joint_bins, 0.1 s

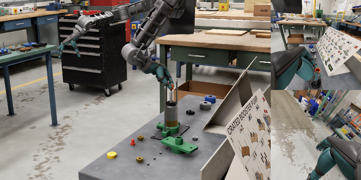R joints 67 44 -79 99 -138 67 -119, 612 -174 208, 0 0 -100, 100 0 0, 96, tips 15 -12 123, 21 106 124, 4 106 125, -13 107 122. L joints 9 117 -61 112 123 -84 -116, 86 554 218, -54 25 -80, 42 91 0, 5, tips 15 -31 124, 17 -58 126, 7 -45 63, -10 -42 56. Torso joints 388. Base. Camera 277 2028 663, -3 -95 -30, -100 4 -2

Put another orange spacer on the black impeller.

128 128 128 128 128 128 128 255 128 128 128 128 128 128 128 128 128 128 128 128 127 125 128 126 127 129 128 0 128 128 128 128 128 128 128 128 128 128 128 128 128 128 128 128
